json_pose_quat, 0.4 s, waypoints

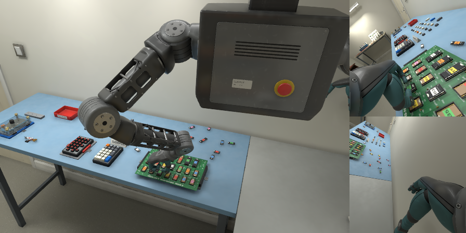R 353 -382 308, 1 -1 -100, 64 77 0, 96, tips 15 -12 123, 21 106 124, 4 106 125, -13 107 122. L 53 321 31, 0 0 -100, -10 -100 0, 9, tips 17 -29 107, 18 -64 108, 7 -43 73, -10 -40 65. Base. Camera -721 81 803, 83 19 -52, 23 -97 1
{"right": {"position": [0.353, -0.382, 0.308], "rotation": [0.006, 0.342, 0.940, -0.001], "gripper": 0.096, "thumb": [0.015, -0.012, 0.123], "index": [0.021, 0.106, 0.124], "middle": [0.004, 0.106, 0.125], "ring": [-0.013, 0.107, 0.122]}, "left": {"position": [0.053, 0.321, 0.031], "rotation": [0.002, -0.999, 0.048, 0.002], "gripper": 0.009, "thumb": [0.017, -0.029, 0.107], "index": [0.018, -0.064, 0.108], "middle": [0.007, -0.043, 0.073], "ring": [-0.010, -0.040, 0.065]}, "base": [0.000, 0.000, 0.000]}

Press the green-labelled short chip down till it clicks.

{"left": {"position": [0.054, 0.319, 0.030], "gripper": 0.001, "thumb": [0.018, -0.034, 0.106], "index": [0.018, -0.056, 0.108], "middle": [0.007, -0.043, 0.074], "ring": [-0.010, -0.040, 0.066]}}
